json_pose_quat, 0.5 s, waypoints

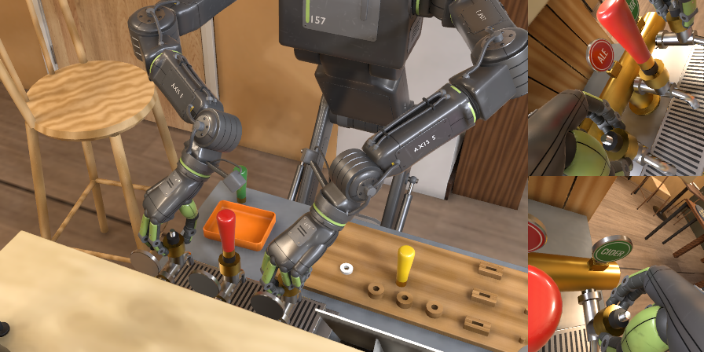R 627 -108 151, 0 0 -100, 80 -60 0, 29, tips 16 25 124, 24 69 125, 6 70 124, -10 40 59, -21 40 54. L 626 112 150, 0 -1 -100, -81 59 0, 30, tips 14 -25 124, 24 -70 125, 6 -70 124, -9 -40 59, -21 -39 53. Base. Camera 1284 384 985, -69 -33 -65, -42 91 -2
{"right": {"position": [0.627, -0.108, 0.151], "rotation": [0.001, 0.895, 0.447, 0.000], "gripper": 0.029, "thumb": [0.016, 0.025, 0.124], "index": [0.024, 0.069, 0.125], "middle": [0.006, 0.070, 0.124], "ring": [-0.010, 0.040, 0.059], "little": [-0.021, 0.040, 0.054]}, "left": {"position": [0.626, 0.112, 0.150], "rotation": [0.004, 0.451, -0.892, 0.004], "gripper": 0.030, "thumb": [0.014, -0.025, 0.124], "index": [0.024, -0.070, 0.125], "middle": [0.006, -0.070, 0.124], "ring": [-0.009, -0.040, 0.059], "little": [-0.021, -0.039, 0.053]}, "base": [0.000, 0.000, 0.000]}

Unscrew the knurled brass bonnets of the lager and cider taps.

{"right": {"position": [0.628, -0.109, 0.152], "rotation": [0.001, 0.722, 0.692, -0.001], "gripper": 0.015, "thumb": [0.018, 0.054, 0.114], "index": [0.022, 0.054, 0.121], "middle": [0.006, 0.056, 0.119], "ring": [-0.010, 0.041, 0.057], "little": [-0.021, 0.042, 0.051]}, "left": {"position": [0.626, 0.111, 0.151], "rotation": [0.004, 0.696, -0.719, 0.000], "gripper": 0.015, "thumb": [0.018, -0.054, 0.114], "index": [0.022, -0.054, 0.121], "middle": [0.006, -0.057, 0.120], "ring": [-0.010, -0.041, 0.056], "little": [-0.021, -0.041, 0.051]}}
